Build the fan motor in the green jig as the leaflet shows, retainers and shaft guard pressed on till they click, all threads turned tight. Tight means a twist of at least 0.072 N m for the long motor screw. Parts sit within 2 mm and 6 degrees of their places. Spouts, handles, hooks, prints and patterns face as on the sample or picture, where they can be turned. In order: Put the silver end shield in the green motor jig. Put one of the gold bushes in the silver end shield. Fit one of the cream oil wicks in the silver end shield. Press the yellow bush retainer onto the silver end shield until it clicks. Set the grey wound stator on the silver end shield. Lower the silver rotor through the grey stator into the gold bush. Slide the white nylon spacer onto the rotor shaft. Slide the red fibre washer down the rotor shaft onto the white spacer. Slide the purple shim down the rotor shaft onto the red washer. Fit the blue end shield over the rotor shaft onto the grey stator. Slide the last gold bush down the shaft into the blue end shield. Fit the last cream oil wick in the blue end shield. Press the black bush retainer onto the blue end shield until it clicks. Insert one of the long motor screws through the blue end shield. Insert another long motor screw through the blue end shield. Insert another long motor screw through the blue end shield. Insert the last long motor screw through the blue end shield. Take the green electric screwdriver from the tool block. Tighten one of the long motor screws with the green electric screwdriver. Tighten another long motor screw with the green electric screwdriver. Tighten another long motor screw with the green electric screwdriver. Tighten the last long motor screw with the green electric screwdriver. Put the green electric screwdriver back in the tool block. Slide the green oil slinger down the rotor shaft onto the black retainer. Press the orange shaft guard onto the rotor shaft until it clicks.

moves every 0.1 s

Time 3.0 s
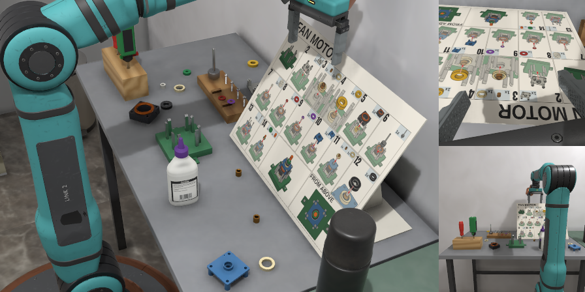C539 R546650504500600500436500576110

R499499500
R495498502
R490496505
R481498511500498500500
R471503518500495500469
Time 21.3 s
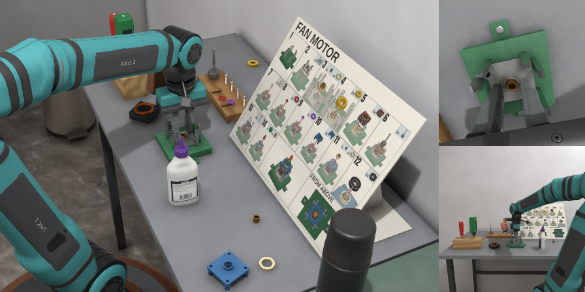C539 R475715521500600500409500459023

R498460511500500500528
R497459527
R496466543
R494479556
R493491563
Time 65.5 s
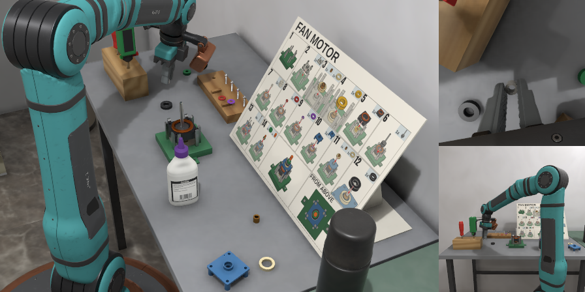C539 R462717584484598506535500594015

R531465464
R533465459
R532466456
R528466453
R524467450
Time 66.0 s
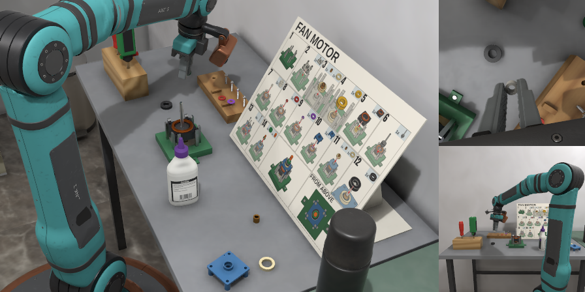C539 R475702565484598507536499593015

R519467447
R514469445
R507470443
R501472442499500500500
R495474441
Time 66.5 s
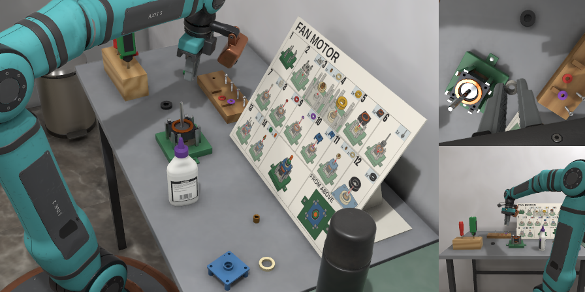C539 R479689541484598507536499593015

R492477442
R490482447
R490489455
R493499469
R495506482
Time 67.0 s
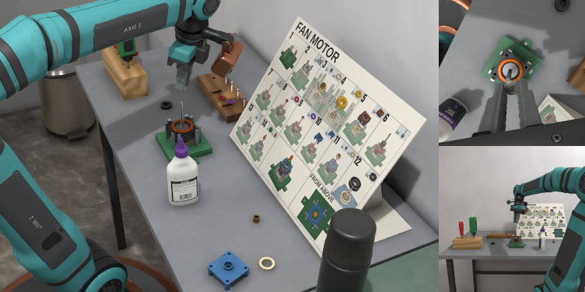C539 R476683522484598507536499593015

R497507492
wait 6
R499500500
hold
hold
hold
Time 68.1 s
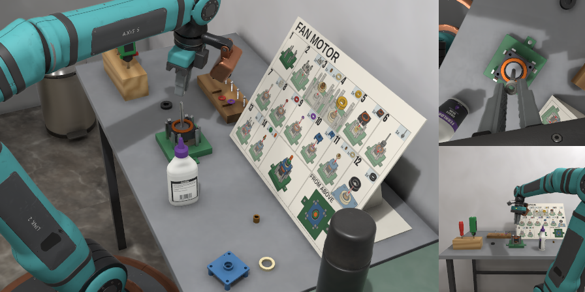C539 R475685521484598506536500593015

R499505499
R499511499
R499514499
R499513500
R499511500
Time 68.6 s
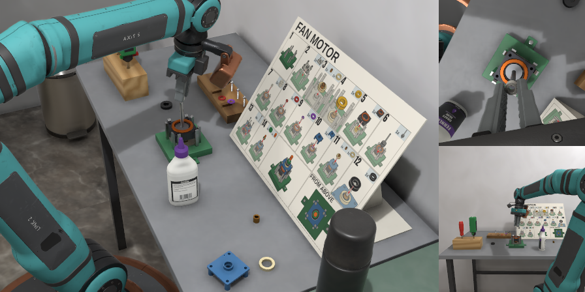C539 R475690521484598506536500593015

R499509499
R499505499
hold
hold
R499506499
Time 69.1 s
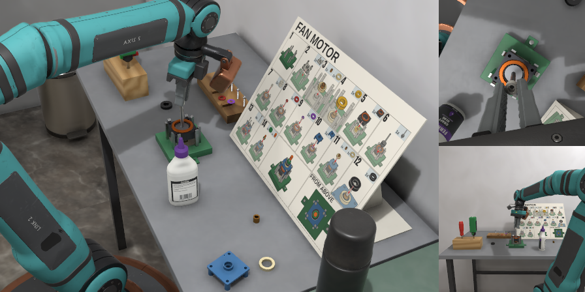C539 R475692521484598506536500593015

R499513499
R500524499
R500530500
R500532500
R499528499
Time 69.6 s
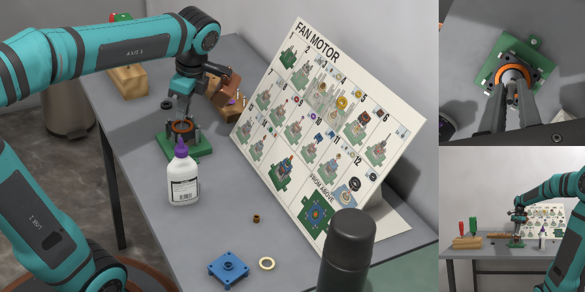C539 R475703521484598506535500593015

R499521499
R499514499
hold
hold
hold
hold
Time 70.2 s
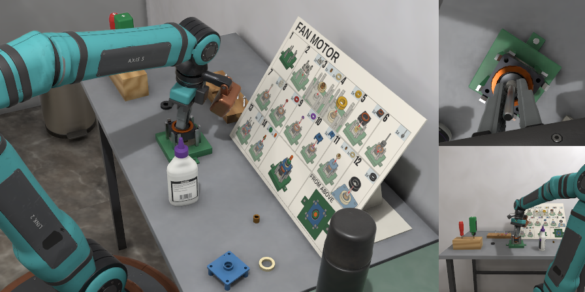C539 R475709521484598506536500593015

R499500499500500500510
hold
hold
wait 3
R500491499
R500482499
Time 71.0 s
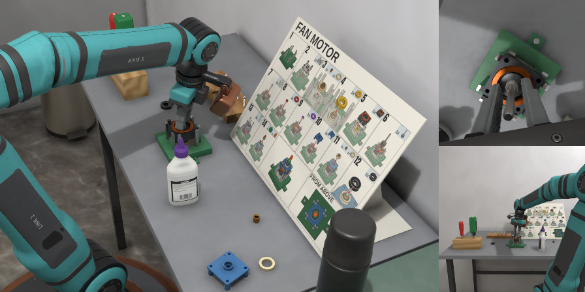C539 R475709521484598506536500593025

R500468498499500499500
R500458498498500499500
R504455504498500498500
R509459513498500498500
R515473529499500497500
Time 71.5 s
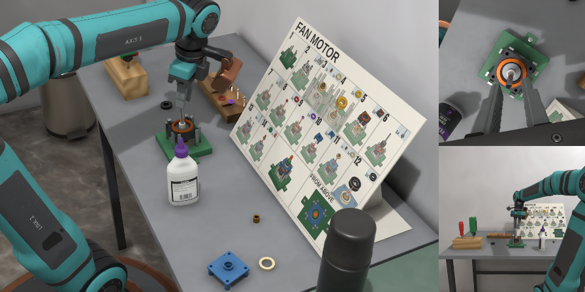C539 R476694521486599504536501593025

R520489542500500496506
R524504552500500495500
R527513555499500495500
R528519556499500495500
R528524554499500495500
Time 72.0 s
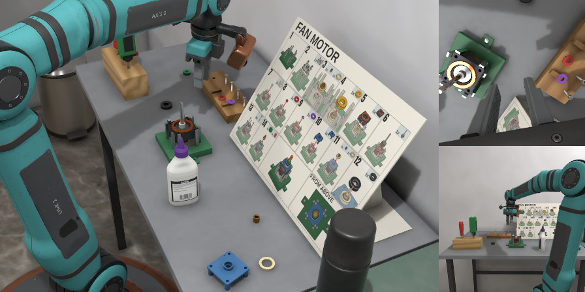C539 R486692541492600502536501593031

R526530550499500495500
R524536546499500495500
R520538538499500496500
R515538529500500496500
R509532517
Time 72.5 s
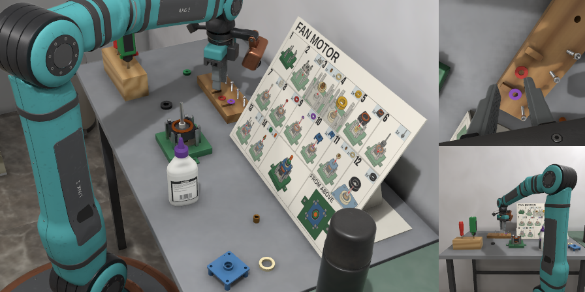C539 R497707562498600500536501593031

R504524508
R501513502
R500505499500500500500
hold
hold
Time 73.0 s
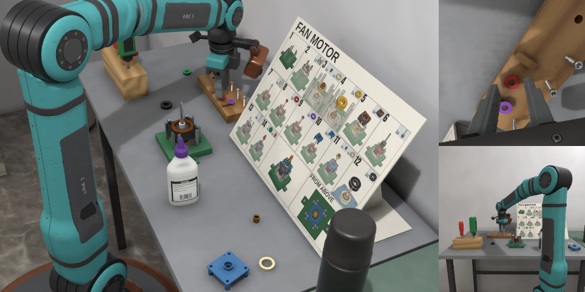C539 R499715565500600500535500594031

hold
R499504499
R499508499
R499511499
R500510499
hold
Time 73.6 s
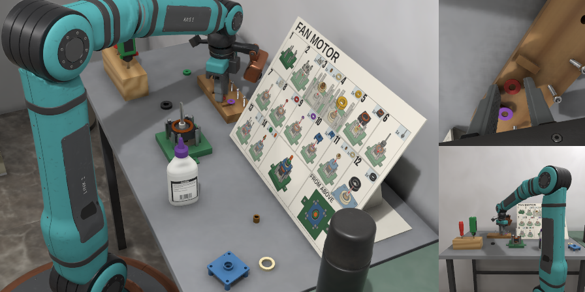C539 R499718565500600500535500594031

hold
hold
R499499499500500500485
hold
hold
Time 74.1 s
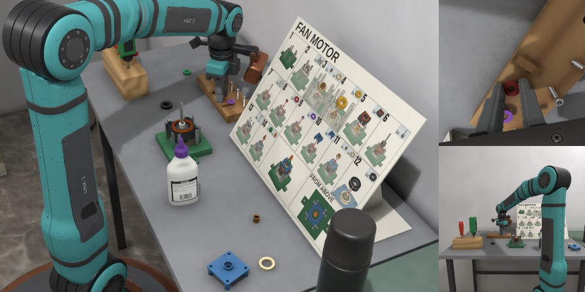C539 R499719565500600500535500594019

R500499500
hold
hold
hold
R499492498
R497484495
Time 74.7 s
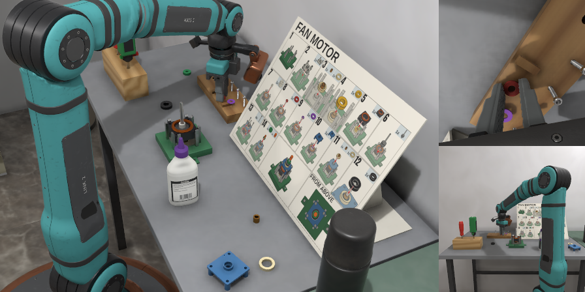C539 R499719565500600500535500594019

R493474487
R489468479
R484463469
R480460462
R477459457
